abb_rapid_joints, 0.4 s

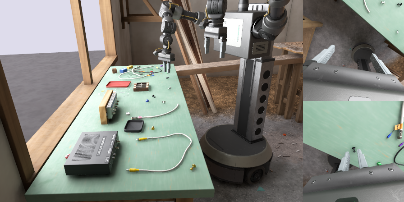R joints 110 16 -121 101 -62 14 -29, 523 -145 858, 0 0 -100, 37 -93 0, 24. L joints 136 40 -122 102 -84 33 143, 498 348 1061, 0 0 -100, 0 -100 0, 110. Torso joints 645. Base. Camera 1158 1264 1294, -31 -87 -39, -93 36 -5
T_ROB_R: MoveAbsJ [109.5,16.2,-120.6,100.9,-62.2,14.0,-28.9], vmax, fine, tool0;
T_ROB_R: g_MoveTo 23.6;
T_ROB_L: MoveAbsJ [135.9,40.2,-122.4,101.7,-83.6,32.8,143.5], vmax, fine, tool0;
T_ROB_L: g_MoveTo 110.0;
Set_torso [645.3];
Set_base [0.0,0.0,0.0];

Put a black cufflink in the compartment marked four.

T_ROB_R: MoveAbsJ [109.1,16.2,-120.5,100.8,-62.3,13.6,-27.5], vmax, fine, tool0;
